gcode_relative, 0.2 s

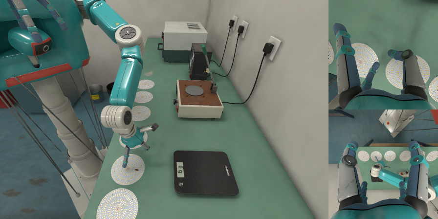R 355 8 466, 0 0 -100, 0 100 0, 126, tips 0 -73 123, 72 0 123, 0 72 123, -72 0 123. L 514 162 47, -1 32 -95, 98 18 5, 30, tips 0 22 123, 90 0 114, 0 -21 123, -95 0 110. Camera 846 -36 559, -54 53 -65, 69 72 1

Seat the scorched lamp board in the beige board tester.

T2 G91 G1 X-0.9 Y1.1 Z-3.6 A0.0 B0.0 C0.0 S30.6
